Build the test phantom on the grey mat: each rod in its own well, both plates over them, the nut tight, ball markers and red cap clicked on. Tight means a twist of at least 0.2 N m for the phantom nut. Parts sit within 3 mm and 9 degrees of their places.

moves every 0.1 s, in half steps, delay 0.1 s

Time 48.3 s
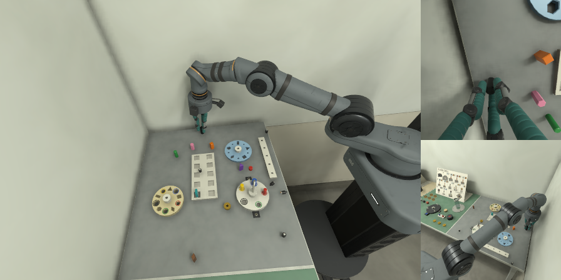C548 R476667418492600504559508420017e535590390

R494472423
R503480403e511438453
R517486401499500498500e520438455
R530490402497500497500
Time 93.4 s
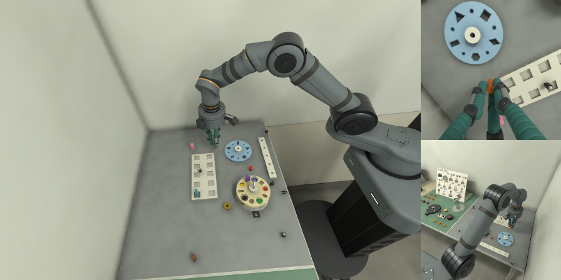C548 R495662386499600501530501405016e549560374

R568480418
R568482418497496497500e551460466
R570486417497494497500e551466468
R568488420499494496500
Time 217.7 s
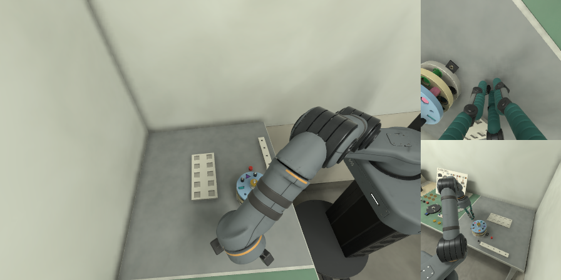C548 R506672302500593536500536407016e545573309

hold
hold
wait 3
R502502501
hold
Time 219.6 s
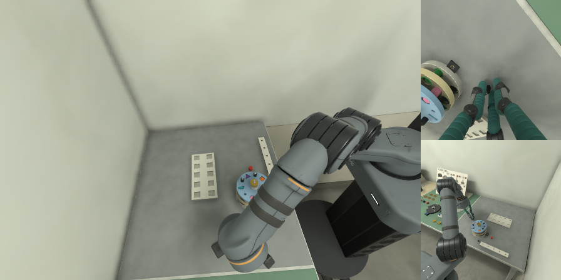C548 R507672303500593537500537407016e545573309

R500506500496500501500e504506513
R500508500496500501500e504504513
R501508502494500500500
R501506502
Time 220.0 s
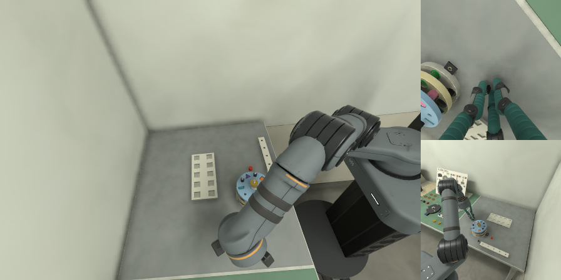C548 R507674303500594534500534406016e545574311

R500506500496500499500
hold
hold
hold
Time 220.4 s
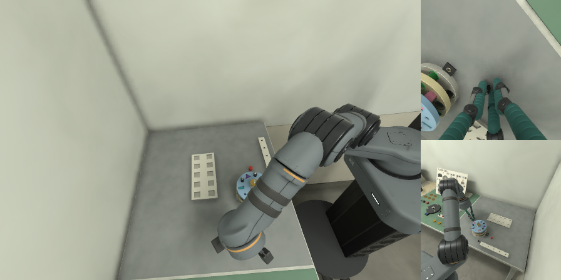C548 R507674303500595532500532405016e545574312

hold
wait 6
R500504500500500500510
R500504500500500500505
hold
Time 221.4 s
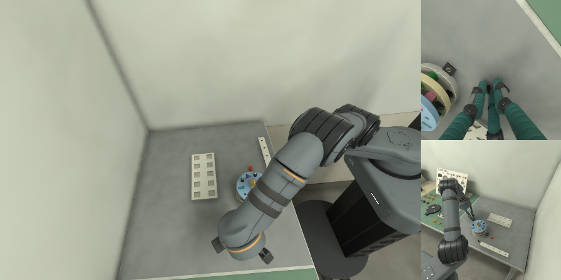C548 R507674303500595532500532405020e545574312

hold
R501504502500500500506
R501500502
R500494500
R501484496
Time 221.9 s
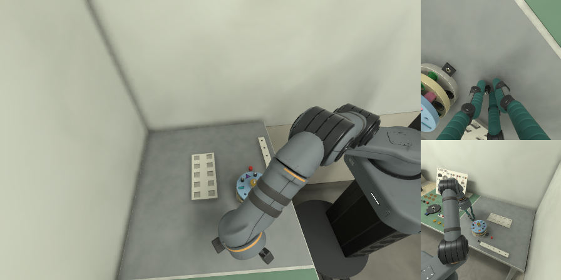C548 R507674303500595531500531405026e545573312

R500476492
R500476492494500500500
R499478496487502500504
R499480504479502500500
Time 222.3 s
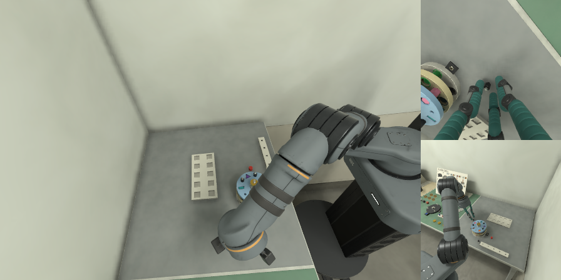C548 R507670301500596528500528404027e547570314

R500482515473500500500
R500488523471500500500
R501496525471500500500
R501504516477500500500
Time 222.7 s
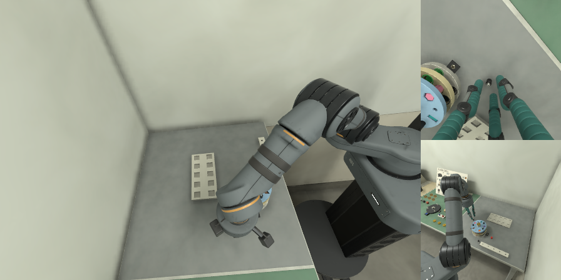C548 R507666305500600510500510400031e550564328

R498508509485500498500
R499506502491500498500
R498502501
hold
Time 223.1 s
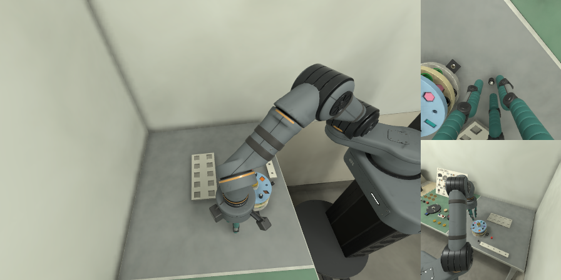C548 R506668306500600500500500400031e550564332

hold
R501516498
R501532498
R501534498
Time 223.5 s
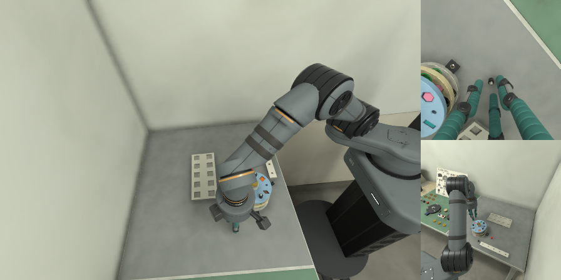C548 R507670306500600500500500400031e549565332

R502524499
R500512500
R500504500
hold
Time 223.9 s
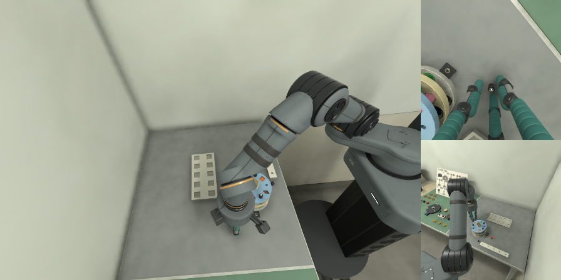C548 R507674306500600500500500400031e548567331

R500500500500500500477
hold
R500500500
hold
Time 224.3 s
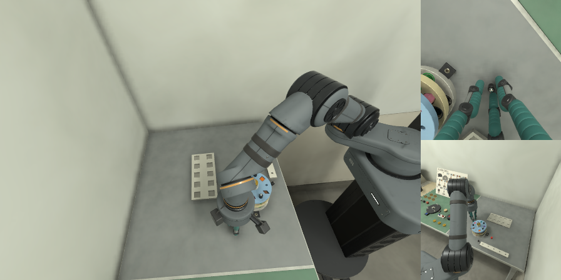C548 R507674306500600500500500400019e548567331

hold
hold
hold
hold
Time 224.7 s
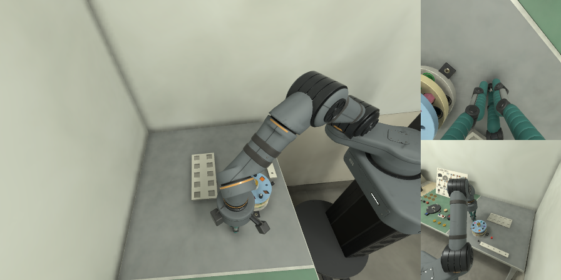C548 R507674306500600500500500400012e548567331

R500496500
R501480502
R504462505
R510442520
R517430537
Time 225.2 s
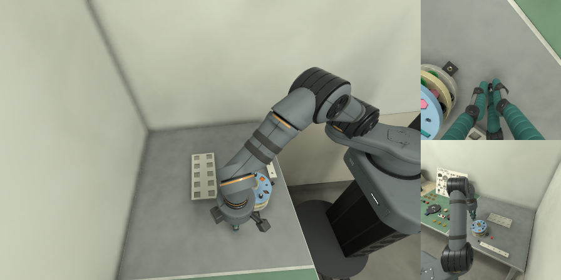C548 R507668307500600500500500400012e551562334

R526430553
R532440561
R533456563
R530472560
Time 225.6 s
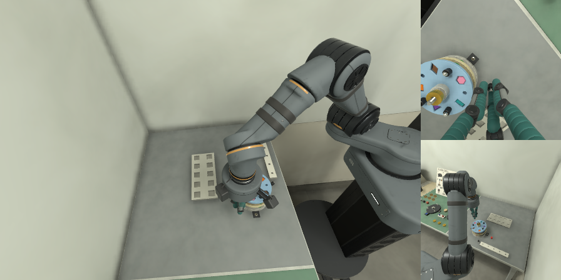C548 R513654318499600499500499400012e561553344

R524492545
R514506527
R505508511
hold
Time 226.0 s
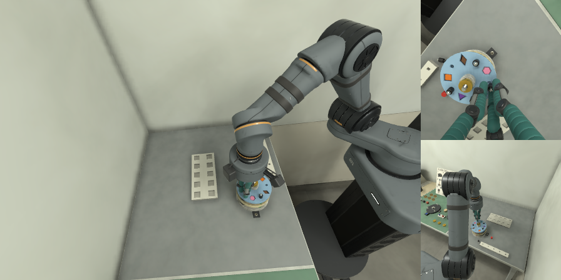C548 R517653327500600500500500400012e564551348

hold
hold
R500508500
R502514499
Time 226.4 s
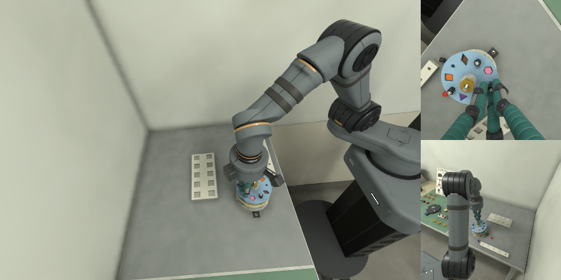C548 R517654327500600500500500400012e563551348

R502514499
R500512500
R502518499
R502520499500500500500
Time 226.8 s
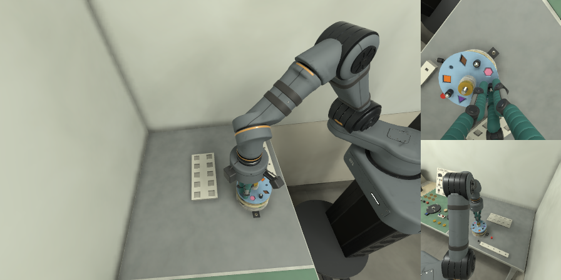C548 R517656327500600500500500400012e563552348

R502520499
hold
hold
R502506499
R502500499
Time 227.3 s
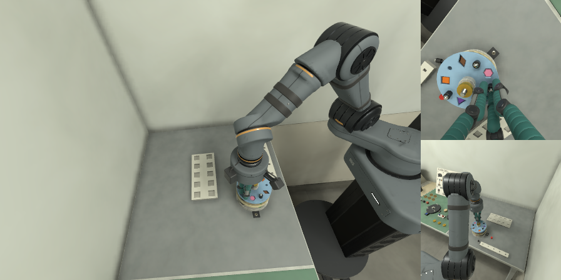C548 R517657327499600500500500400012e563552348

hold
R502498499
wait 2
R502498499500500500510
R502498499500500500508
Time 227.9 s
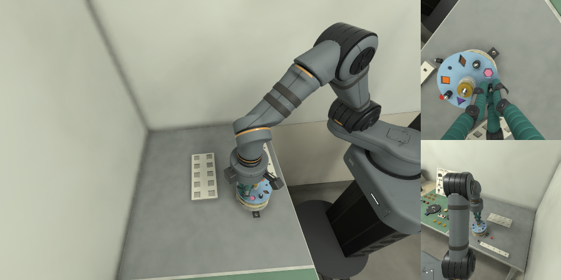C548 R517657327500600500500500400012e563552348

hold
hold
R498492501
R498476501
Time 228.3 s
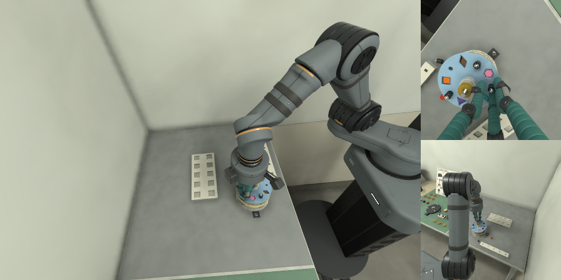C548 R517657327500600500500500400020e563552348

R501468498500494500508
R508476491500486500500
R515488487500476500500
R521494488500468500500
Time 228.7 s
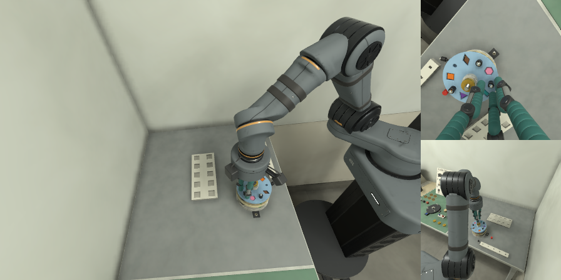C548 R518651326500600500507500400028e566549348

R528494490502462499500
R531494491502462499500
R532496495499462498500e523494508
R532498501499462498500e525498514
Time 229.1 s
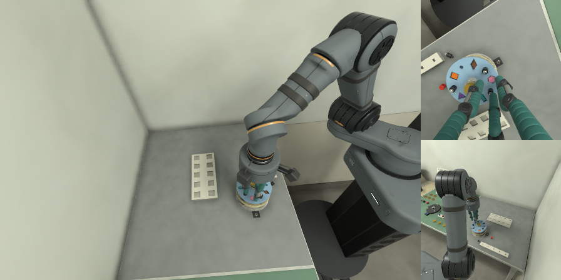C548 R524650323499600500534501406028e570547349

R533498507499462498500e525494514
R532500509500464500500
R529500512500464500500
R528500517499462498500
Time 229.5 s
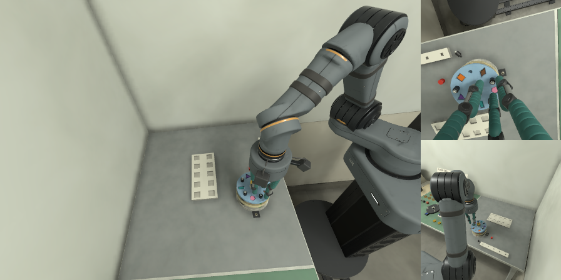C548 R531650325499600500559500419028e576546352

R526500519499462498500
R525502520502464499500
R523502522502464499500
R521502523499462498500
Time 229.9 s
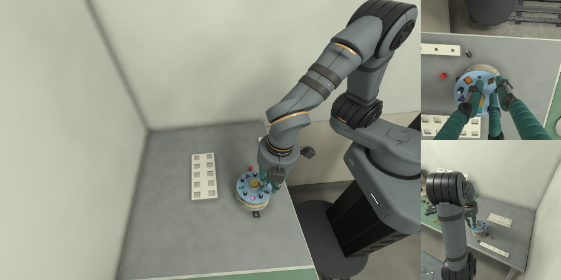C548 R537650329499600500579501438028e580544355

R522504525499462498500
R520506525500462500500
R520506525500464500500
R520506525502464499500
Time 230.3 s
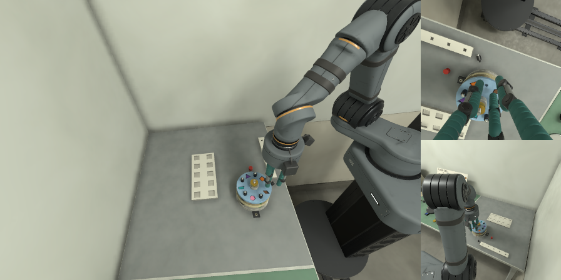C548 R541651335499600500593500463028e584543359

R518508526502462499500
R516510527499464498500
R516514525499464498500
R513516523500462500500
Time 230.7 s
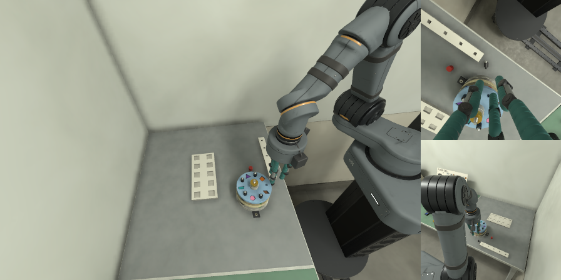C548 R545653340500600499600500490028e586542361

R514522519502462499500
R511524518502462499500
R508528514500464500500
R505530509500464500500
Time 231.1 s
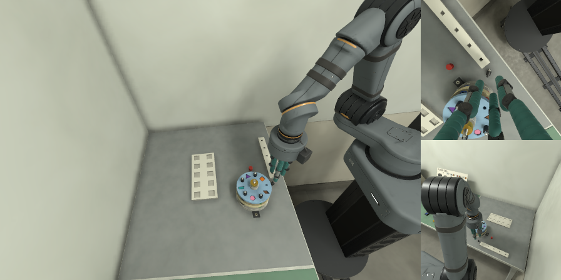C548 R547658344500600500598500519028e586543362

R506530505500464500500
R502530501500464500500
R502526501500470500500
R500518500500478500500
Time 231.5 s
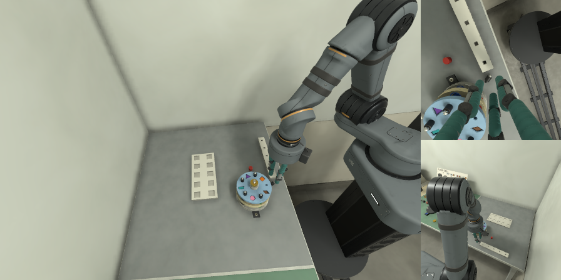C548 R548664345500600500590500544028e582545361

R500510500500488500500
hold
hold
hold
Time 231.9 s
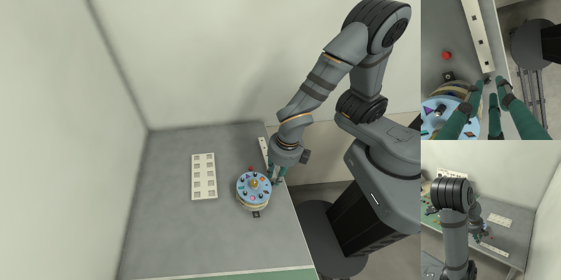C548 R548666345500600500586500551028e581546360

R500508500
R500516500
R500518500
R500518500
R498516501
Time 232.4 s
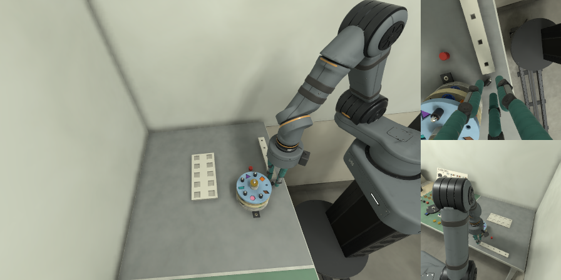C548 R548669345500600500586500551028e578547359

R500516500
R500516500
R500516500
R500518500
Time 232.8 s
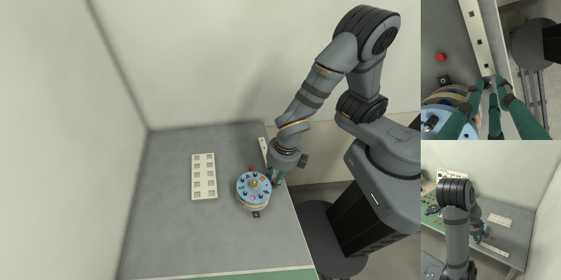C548 R548673345500600500586500551028e576549358

R500518500
R500512500
hold
hold
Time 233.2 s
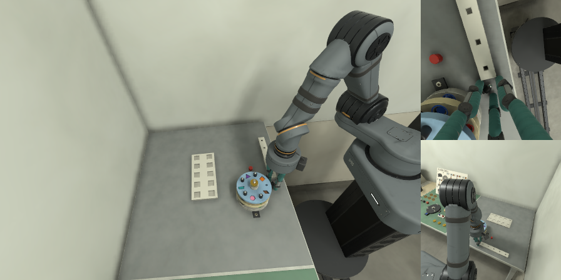C548 R548676346500600500586500551028e574550357

R500500500500498500481
hold
hold
hold
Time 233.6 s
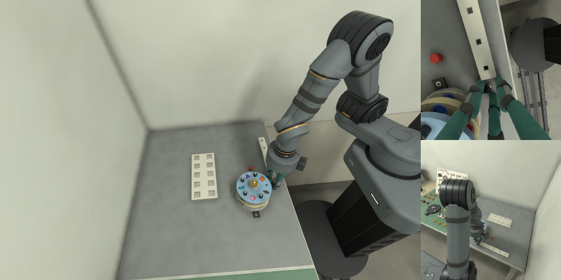C548 R548676346500600500586500551018e574550357

hold
hold
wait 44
R500498500
R497484503
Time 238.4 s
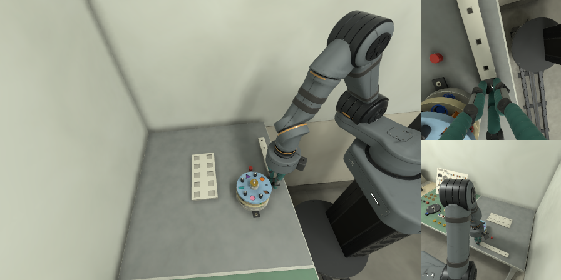C548 R548676346500600500586500551015e574550357

R490468509500498500500
R474464526500496500500
R457470546500494500500
R441482563500492500500
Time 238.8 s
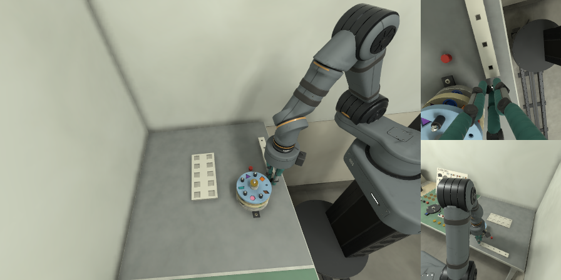C548 R544670349500600500585500553015e576548362

R433492570502490499500
R428500569502490501500
R425506566502492501500
R426516555502492501500
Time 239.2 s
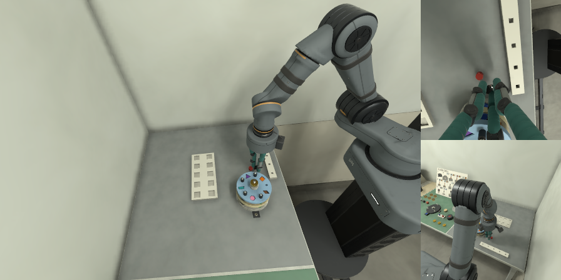C548 R530668363501600499581500559015e568552369

R431526543502492501500e454540520
R452532522501494504500
R478530509501496504500
R492522500
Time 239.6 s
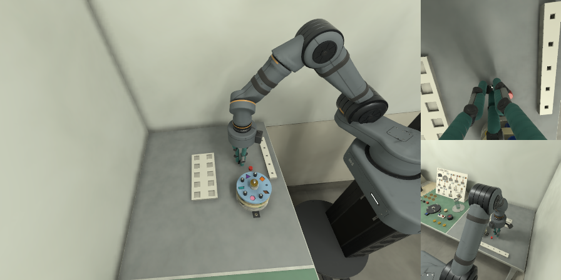C548 R517673371501600500578500563015e559559372

R498514499
hold
hold
hold
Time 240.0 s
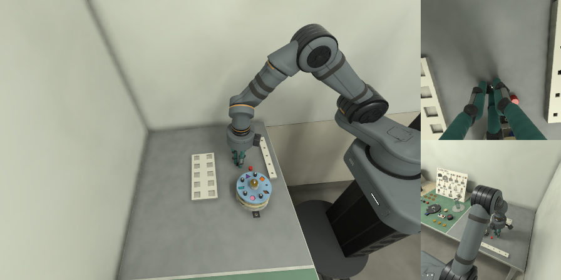C548 R517676371500600500577500563015e559560372

hold
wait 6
R500500500500500500510
R500500500500500500509
hold
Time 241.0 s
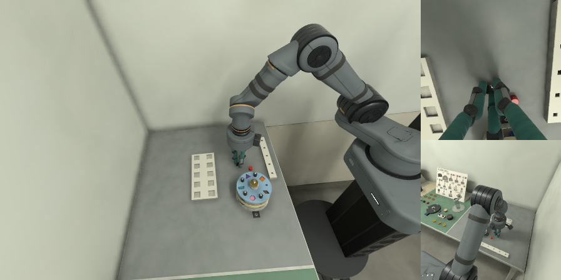C548 R517676371500600500577500563020e559560372

hold
R500494500500502500500
R498482501498504501500
R498478501495512504503
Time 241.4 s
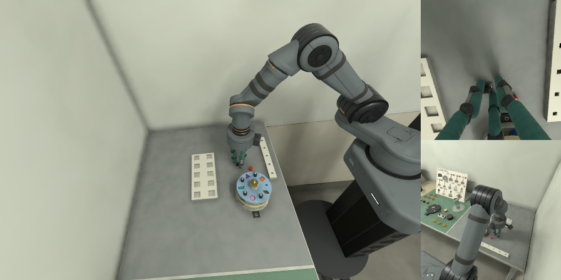C548 R517674371500600500578501562025e559559372

R500486500493524506500
R502494499490532507500
R499496498488536508500
R499496498488536508500
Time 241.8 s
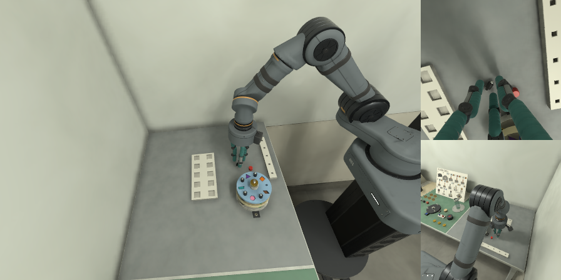C548 R516672371494600494590508544028e563557375

R500496500488536508500
R500496500486536508500
R501496502485536506500
R501496502485534504500
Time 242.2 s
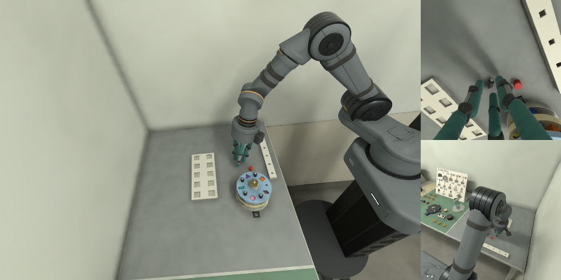C548 R516671371486598487597516517028e568556378

R501496502485534504500
R502496501483536505500
R502498501482536503500
R502498501482534503500
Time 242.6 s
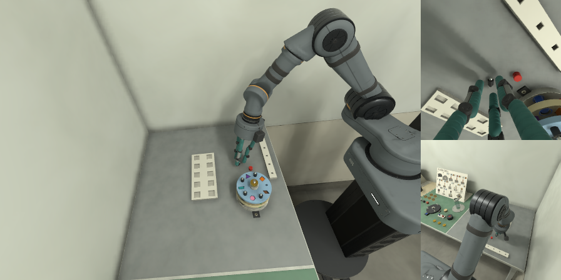C548 R517670371479596480597519489028e571556382

R501498502480534502500
R502498501480532502500
R502498501480532502500
R502498501479534500500
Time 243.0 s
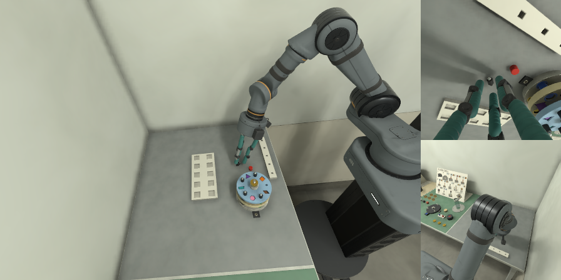C548 R517670371472592473591517462028e576557386

R501498502479532500500
R501498502479532500500
R503498503477532498500
R503498503477530498500
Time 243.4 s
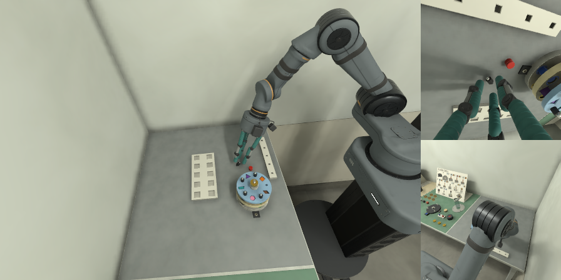C548 R517670372465587466579508439028e579559389

R501498502477530498500
R502500501476530497500
R502500501474530497500
R502498501474530497500
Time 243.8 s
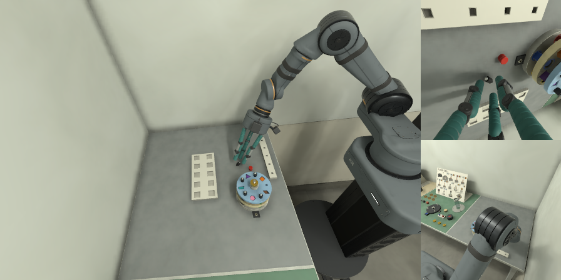C548 R517670372458582460563494423028e582562393

R503498503474528495500
R502500501474528495500
R502500501473528493500e497510520
R502498501473526493500
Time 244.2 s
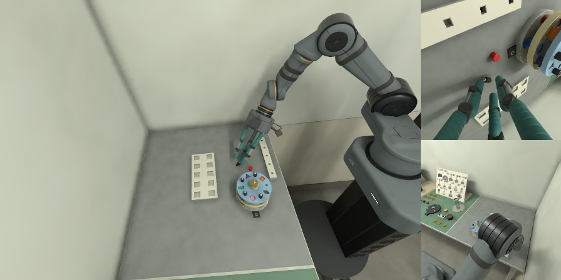C548 R518669372452575454545476414028e583564397

R502498501473526493500
R504502501471526494500e492510521
R503500503471526492500
R499500502471524492500
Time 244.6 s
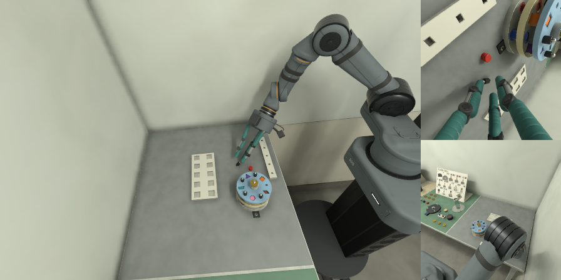C548 R519669373447568449525455414028e581566401

R501498502471522492500
R504498501470522490500
R503500503470522490500
R502502501468522491500
